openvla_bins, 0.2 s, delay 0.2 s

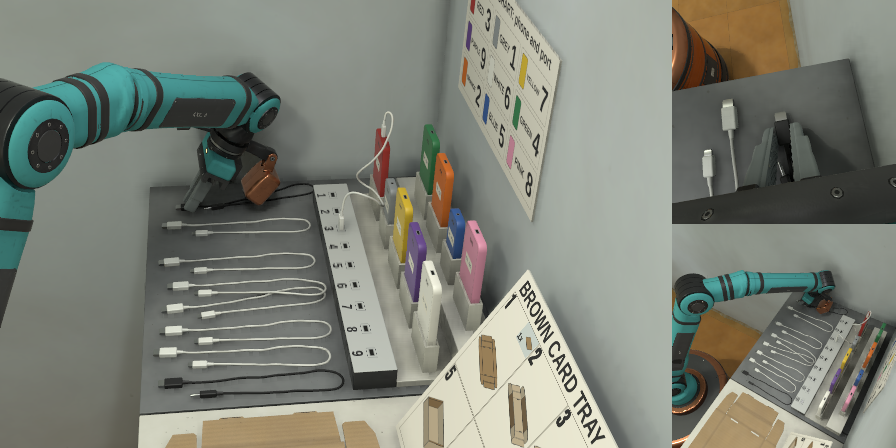R -265 -42 1763, -52 76 39, -19 -55 81, 15. Base. Camera 976, 3 -83 -56

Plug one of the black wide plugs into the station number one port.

138 115 120 133 141 108 0 128 128 128
